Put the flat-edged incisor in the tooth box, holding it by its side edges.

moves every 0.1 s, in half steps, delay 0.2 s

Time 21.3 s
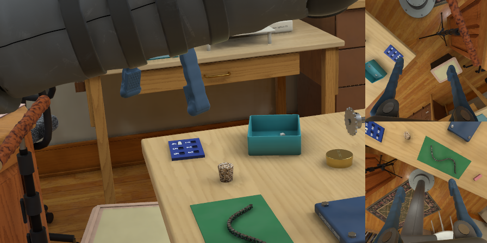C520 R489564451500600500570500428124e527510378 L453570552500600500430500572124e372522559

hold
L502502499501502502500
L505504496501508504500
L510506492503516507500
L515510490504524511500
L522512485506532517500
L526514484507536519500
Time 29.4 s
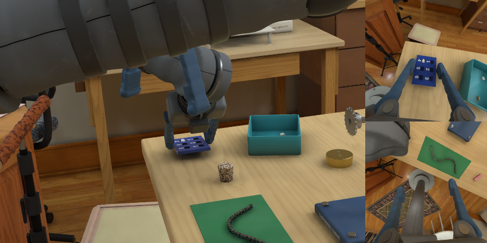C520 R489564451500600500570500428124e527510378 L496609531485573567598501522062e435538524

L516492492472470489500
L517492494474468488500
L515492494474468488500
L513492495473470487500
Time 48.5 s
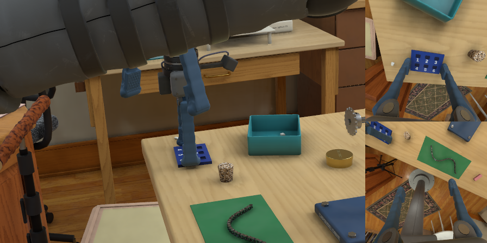C520 R489564451500600500570500428124e527510378 L495613521499600500509500400085e414541542

L488486547500514500460
L484496564500520500460
L482502571500522500460
L483502573500522500460
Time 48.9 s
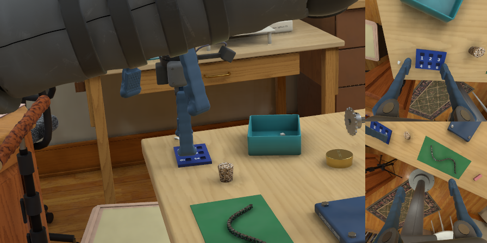C520 R489564451500600500570500428124e527510378 L493609527500600500502500400083e411540545

L482506571500520500472
L486512559500516500500
L489516545500512500500
L494516530
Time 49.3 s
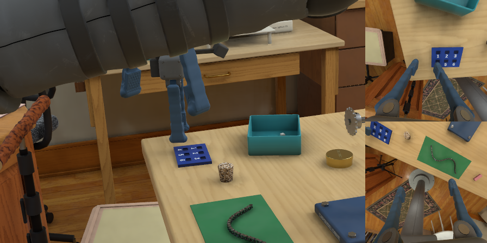C520 R489564451500600500570500428124e527510378 L490610541500600500488500401034e407542547

L496514519502502499500
hold
hold
hold
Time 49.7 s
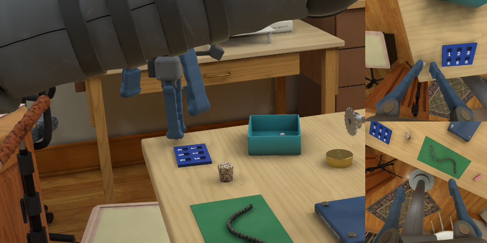C520 R489564451500600500570500428124e527510378 L489612545500600500486500401020e406544547

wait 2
L500500500500500500496
L498502501500502500500
L498504501
L498506501
L500508500
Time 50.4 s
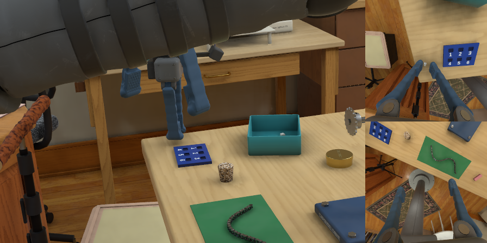C520 R489564451500600500570500428124e527510378 L489613545500600500485500401020e405544547

L500508500
L500506500
L500504500
L500504500
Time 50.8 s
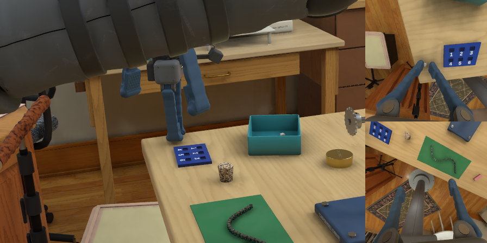C520 R489564451500600500570500428124e527510378 L489614545500600500485500401016e405545547

L500504500
L500504500
L500504500
L500504500
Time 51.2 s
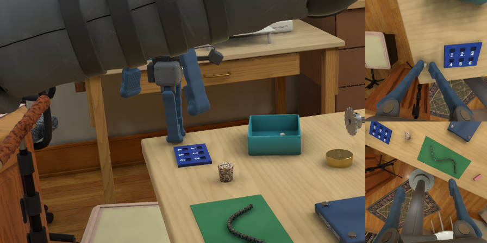C520 R489564451500600500570500428124e527510378 L489615545500600500485500401016e405545547

L500500500
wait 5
L500500500500500500491
hold
L500502500500502500500
hold
hold
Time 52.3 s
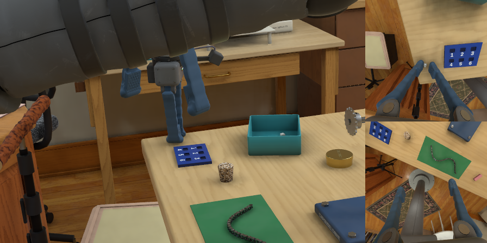C520 R489564451500600500570500428124e527510378 L489615545500600500485500401006e405545547

L500504500
hold
hold
L499504498498494501500
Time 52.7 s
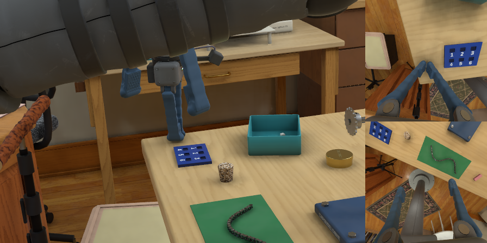C520 R489564451500600500570500428124e527510378 L489615545500600500484500401002e405545547

L500504496498488501500
L499504492500480500500
L498504490500472500500
L500504489500464500500
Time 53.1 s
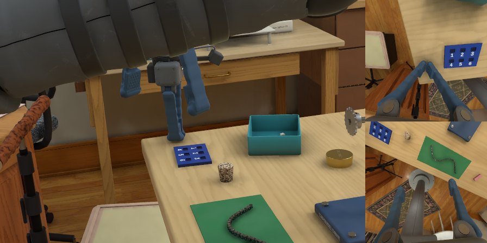C520 R489564451500600500570500428124e527510378 L489615545500600500488500401002e406545547

L499504487500460500500
L501502487500458500500
L502502489500464500500
L502502493
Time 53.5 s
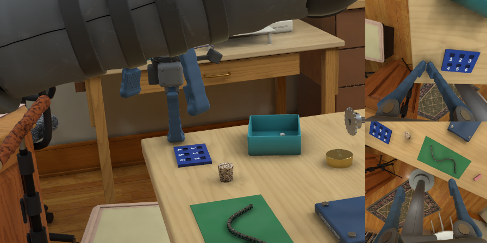C520 R489564451500600500570500428124e527510378 L489615543500600500510500400003e405544547

hold
hold
hold
L500500500
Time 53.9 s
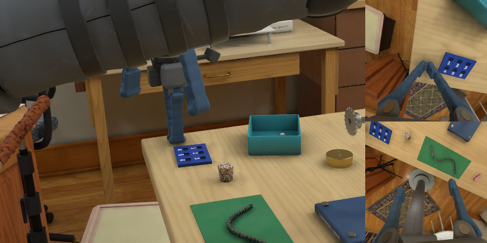C520 R489564451500600500570500428124e527510378 L489615542500600500522500402003e406544547

hold
hold
hold
hold
L500500500500496500500
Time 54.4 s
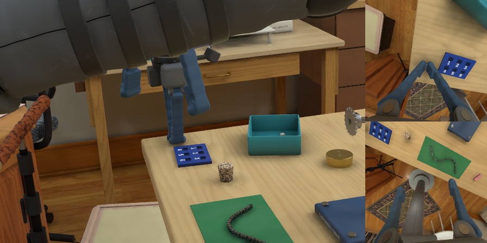C520 R489564451500600500570500428124e527510378 L489615541500600500522500402003e406544547

L501502497500492500500
L500502496500488500500
L502502493500484500500
L503502492500478500500
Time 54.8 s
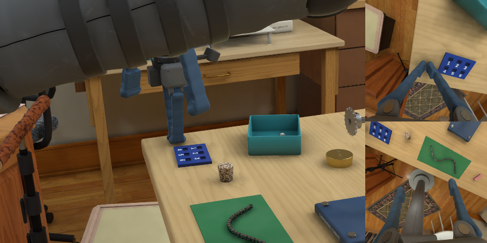C520 R489564451500600500570500428124e527510378 L489615541500600500525500403002e406543547

L505502492500474500500
L505504490500474500500
L503502490500476500500
L502502493500480500500
